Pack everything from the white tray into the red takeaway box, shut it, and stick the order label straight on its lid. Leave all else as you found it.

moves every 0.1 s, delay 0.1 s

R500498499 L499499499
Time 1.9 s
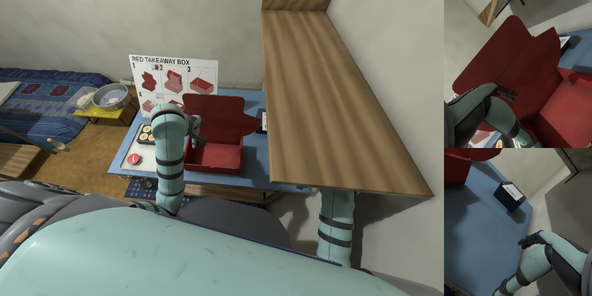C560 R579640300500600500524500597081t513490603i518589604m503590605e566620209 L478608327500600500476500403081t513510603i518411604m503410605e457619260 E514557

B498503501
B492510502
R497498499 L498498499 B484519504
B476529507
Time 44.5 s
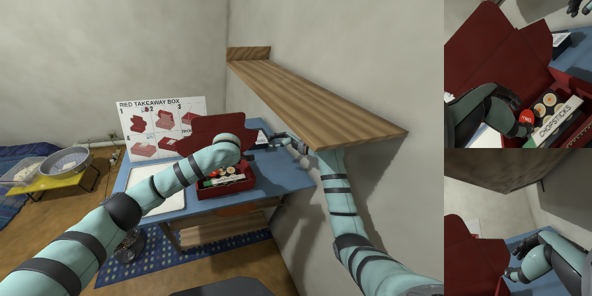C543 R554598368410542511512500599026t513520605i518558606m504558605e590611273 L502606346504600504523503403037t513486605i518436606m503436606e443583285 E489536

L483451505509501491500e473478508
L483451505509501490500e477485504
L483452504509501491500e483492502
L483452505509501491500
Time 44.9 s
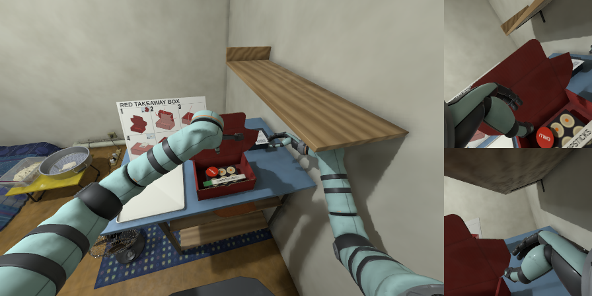C543 R554598368410542511512500599026t513520605i518558606m504558605e590611273 L497587349516598515523511403036t513485605i518436606m503436606e433577288 E489536

L483453508509502491500
L484455511509502491500
L488464521508501492500
L492475531506500494500
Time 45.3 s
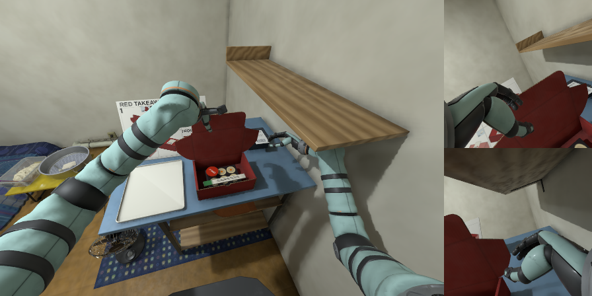C543 R554598368410542511512500599026t513520605i518558606m504558605e590611273 L490564354531591529523522405036t513485605i518436606m503436606e427572288 E489536

L494487531504500497500
L495498525
L497501514501500499500
hold
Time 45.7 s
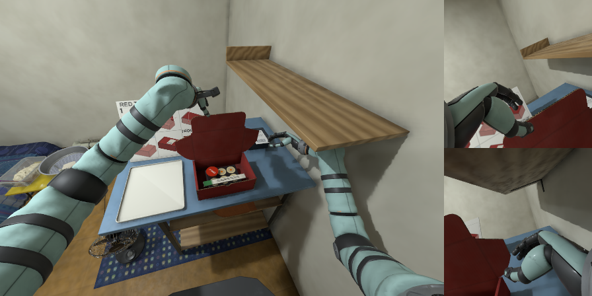C543 R554598368410542511512500599026t513520605i518558606m504558605e590611272 L488560367535588532523525406036t513485605i518436606m503436606e427566290 E489536

hold
hold
hold
hold
hold
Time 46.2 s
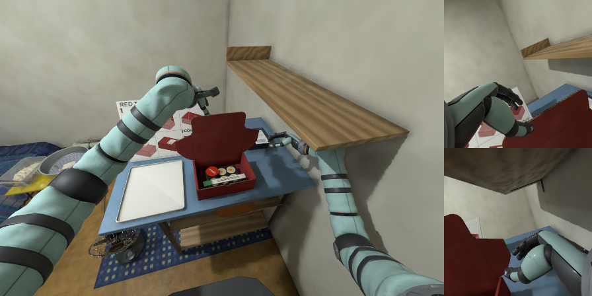C543 R554598368410542511512500599026t513520605i518558606m504558605e590611273 L488560367535588533524526406036t513485605i518436606m503436606e427566290 E489536

L500500498
hold
hold
hold
L501505499t500493500i500506500m500506500
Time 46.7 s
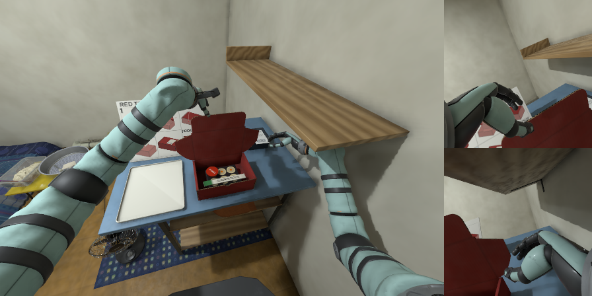C543 R554598368410542511512500599026t513520605i518558606m504558605e590611273 L488561367535588533524526406036t513485605i518436606m503436606e428567290 E489536

L502512500
L503515501t500493500i500506500m500506500
L503515501t500497499i500503499m500501499
L503515500t500493498i499505499m500502499
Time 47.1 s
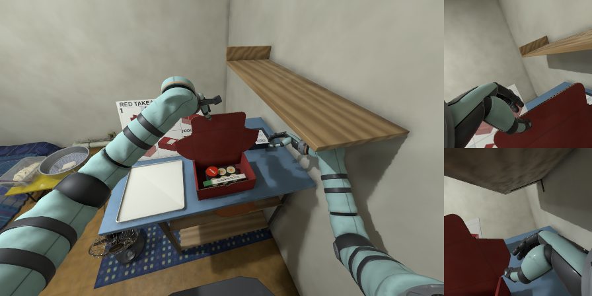C543 R554598368410542511512500599026t513520605i518558606m503558605e590611273 L489567368535588533524525406023t513478605i518443606m503443606e428569289 E489536

L502513499t500498500i500502500m500501500
L501506499t500495499i500504500m500503500
Lt500493498i500505498m500503499
Lt500502500i500499500m500501500
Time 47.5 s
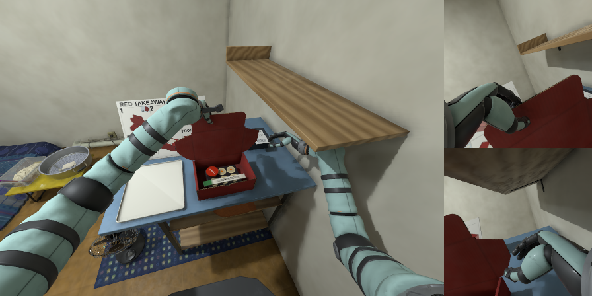C543 R554598368410542511512500599026t513520605i518558606m504558605e590611273 L490571369535588533524526406015t513473604i518447605m503445605e429572289 E489536

hold
hold
hold
hold
hold
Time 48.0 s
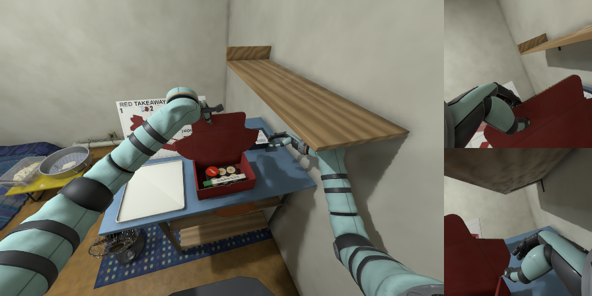C543 R554598368410542511512500599026t513520605i518558606m504558605e590611273 L490571369535588533524526406018t513476604i518445605m503445605e429572289 E489536

hold
Lt500496500i500505500m500505500
hold
Li500505500m500505500
Lt500497500i500505500m500505500
Lt500497500i500505500m500505500
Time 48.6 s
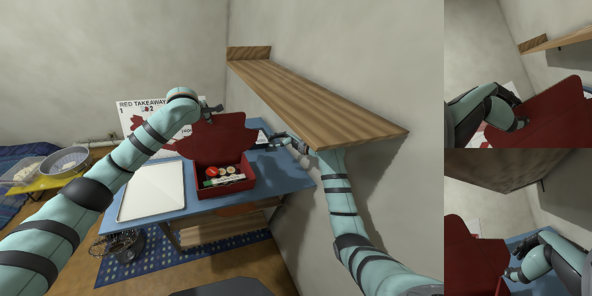C543 R554598368410542511512500599026t513520605i518558606m504558605e590611273 L490571369535588533524526406010t513472604i518450605m503450605e429572289 E489536

L499498498t500497500i500505500m500505500
Lt500497500i500506500m500505500
Lt500497500m500504500
L499498499t500499500i500502499m500501500
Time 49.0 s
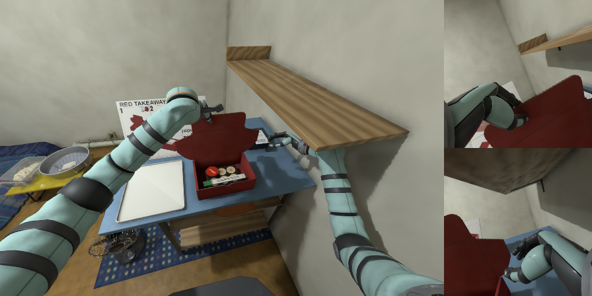C543 R554598368410542511512500599026t513520605i518558606m503558605e590611273 L490571368535588533524526406002t513470604i518455606m503456605e429572289 E489536

Lt500492497i499507497m500502498
Lt501482493i498512495m501505497
Lt503475488i498514492m501507496
L499499498502500500500i499513493m501505497
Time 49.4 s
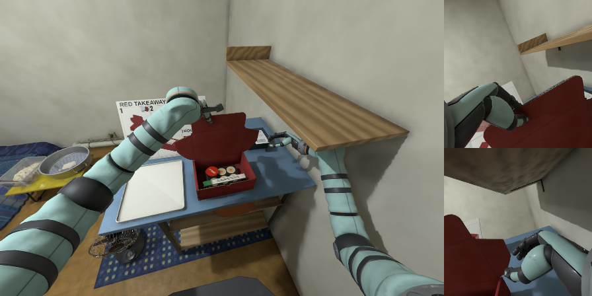C543 R554598368410542511512500599026t513520605i518558606m504558605e590611273 L490571369535588533524525406000t513470604i517459605m504459604e429572289 E489536

L499499496505500501500t503475489i499514493m500506497
L499498494507500502500t502477490m500507497
L500498494508500502500i498516493
L500499494508500502500
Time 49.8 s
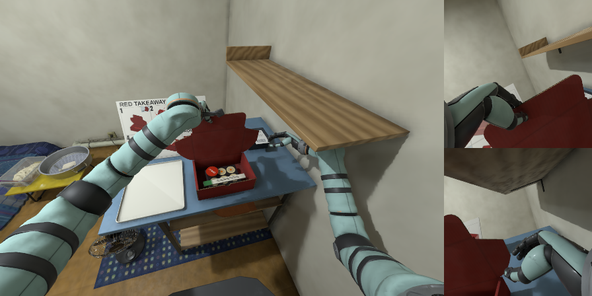C543 R554598368410542511512500599026t513520605i518558606m504558605e590611272 L490571367533586539523533408000t514468604i518457606m504458605e428574288 E489536

L500499495508500502500e494504497
L500500495508500502500
L500500495508500502500
L500500495508500502500
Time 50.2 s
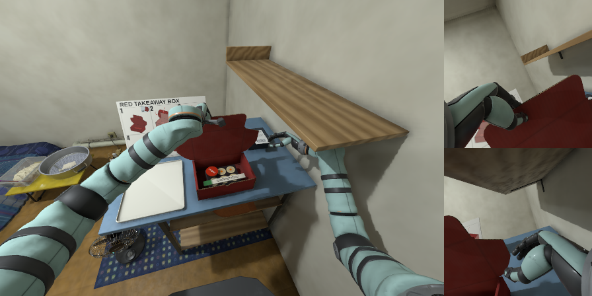C543 R554598368410542511512500599026t513520605i518558606m504558605e590611273 L491571366531581549522544413000t513468604i517457606m504459605e425577286 E489536

L500500495509500501500
L500501495509500501500
L500501495508500502500
L500501496508500502500
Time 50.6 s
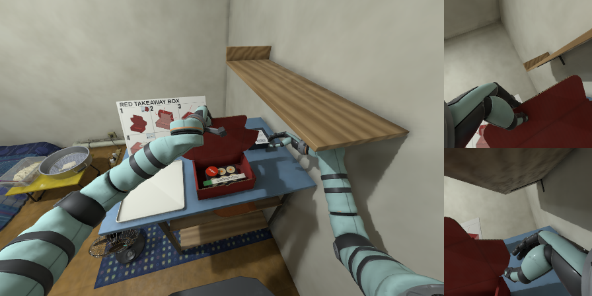C543 R554598368410542511512500599026t513520605i518558606m504558605e590611273 L491572365529576559520555419000t513468604i517457606m504459605e424580285 E489536

L500502495509500502500
L500503495509499502500
L500503495509499502500
L501504495509500502500
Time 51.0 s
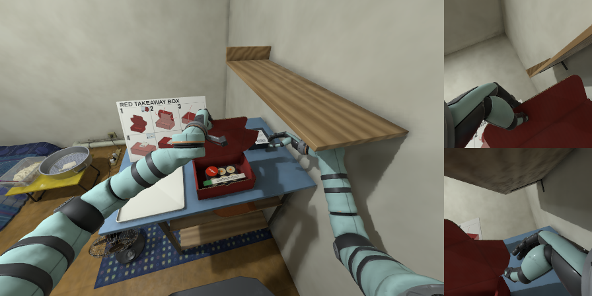C543 R554598368410542511512500599026t513520605i518558606m504558605e590611273 L492572363526569568519565426000t514468604i517457606m504459605e423583283 E489536

L501505495509500502500e496505496
L500505495508500502500
L500505495508500502500
L500506495509500502500
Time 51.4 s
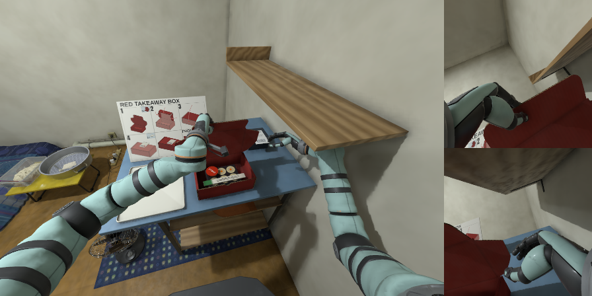C543 R554598369410542511512500599026t513520605i518558606m504558605e590611273 L492573361525561575516574435000t514468604i517457606m504459605e421586281 E489536

L500506496509500502500m500508495
L500507496508499502500
L500508496508499502500
L500509497508500502500
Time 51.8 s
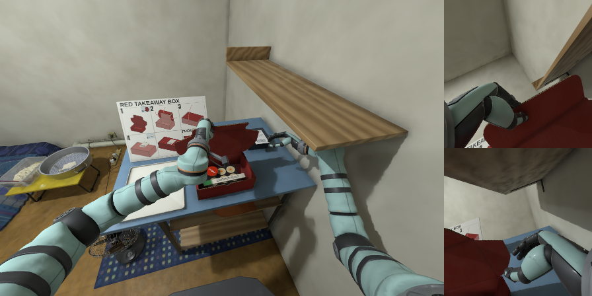C543 R554598369410542511512500599026t513520605i518558606m504558605e590611273 L493575359523553582514581444000t513467604i517457606m503459605e420589279 E489536

L499510497508500502500
L499510497508500502500
L499509497508500502500
L499510497507500502500e500504497
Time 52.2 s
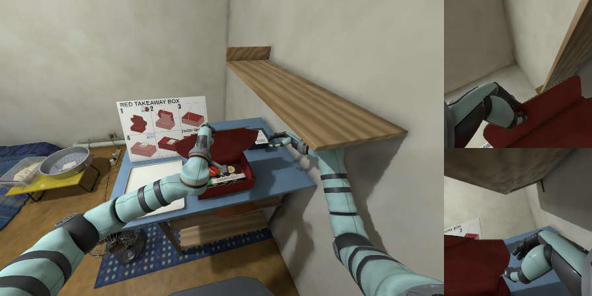C543 R554598369410542511512500599026t513520605i518558606m504558605e590611273 L493577357521543588511588455000t513467604i517457606m502458605e420592277 E489536

L499510498507499501500t501479490i499517492e500503497
L499511499508500501500
L499511499508500502500
L499512499507500502500i498515493
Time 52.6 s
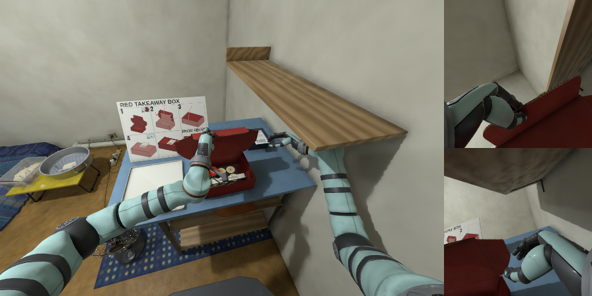C543 R554598369410542511512500599026t513520605i518558606m504558605e590611273 L493581356520532593509594466000t513467604i518458606m502457605e419594275 E489536

L499512499507500502500
L499513500507500502500
L498514501507500502500
L498515503507500501500i498513494m503512494
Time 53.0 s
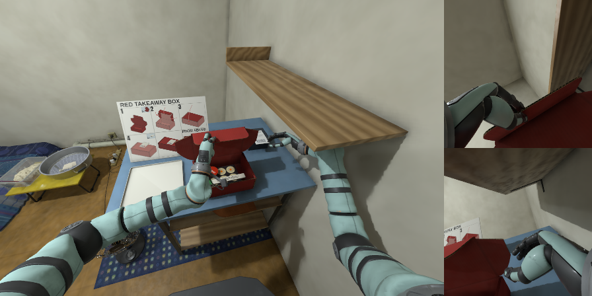C543 R554598369410542511512500599026t513520605i518558606m504558605e590611273 L494585356519519596505598479000t512468604i518458605m502456605e420596274 E489536

L498515504506500501500
L497515504505500501500
L497514505504500501500
L497510504t505477490i500517492m504513495
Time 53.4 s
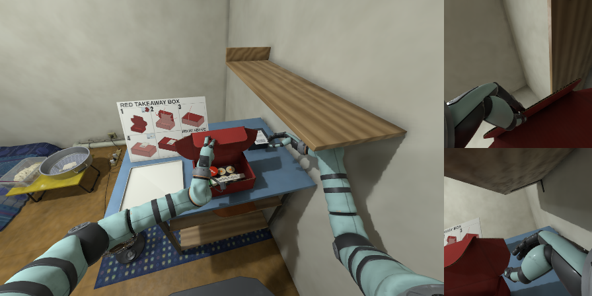C543 R554598369410542511512500599026t513520605i518558606m503558605e589611274 L493589357519507598502600492000t510467604i516457606m500452606e423598274 E489536

L497502501495500499500
L498497499491500498500
L500494497490500497500t504479490i499519491m503515493
L500492497490500497500
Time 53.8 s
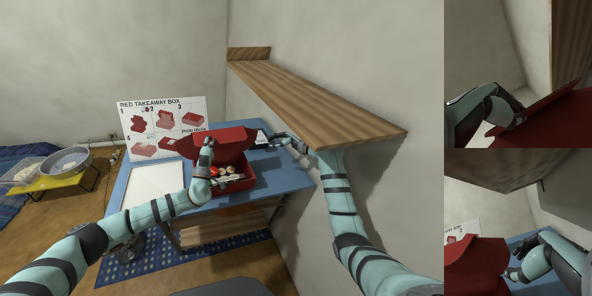C543 R554598369410542511512500599026t513520605i518558606m504558605e590611273 L493589357519510598503599489000t511466604i517456606m502451607e423598273 E489536

L500492497490500498500
L500491498491500498500
L500490500491501498500
L499490501491501498500
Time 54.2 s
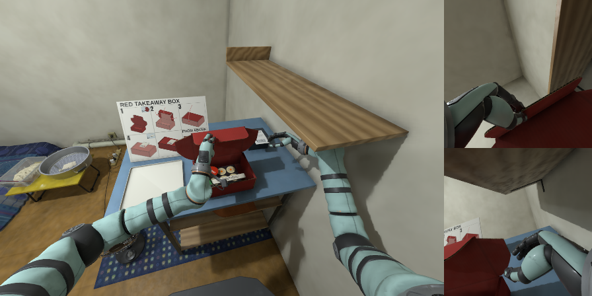C543 R554598369410542511512500599026t513520605i518558606m504558605e590611273 L493585356519524595507597475000t512467604i518457606m506455606e421598272 E489536

L499490500492500498500e498494505
L500490500492500498500
L499490501493500498500
L499492500495500499500
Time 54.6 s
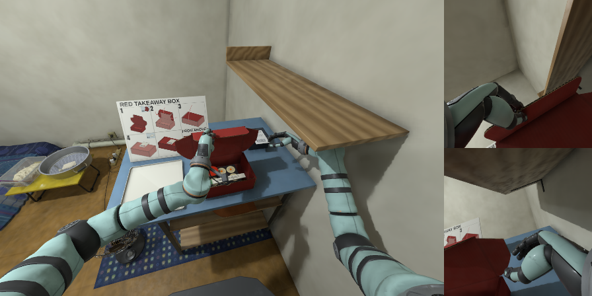C543 R554598368410542511512500599026t513520605i518558606m504558605e590611273 L493581356521534592509592463000t512467604i518457606m506456606e420596274 E489536

L500495499
hold
hold
hold
